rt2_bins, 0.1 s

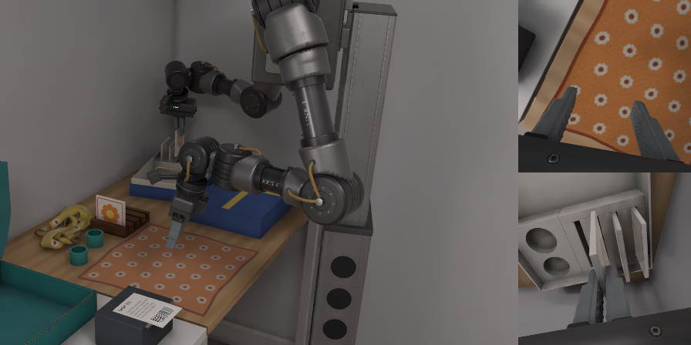R 441 -495 902, -1 -27 -96, 100 -6 0, 5. L 273 234 893, 25 0 -97, 1 -100 0, 60. Base. Camera -29 1491 1560, 9 -93 -36, -99 -12 7

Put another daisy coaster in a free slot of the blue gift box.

0 128 126 128 128 128 128 254 128 128 128 128 128 128 116 128 128 128
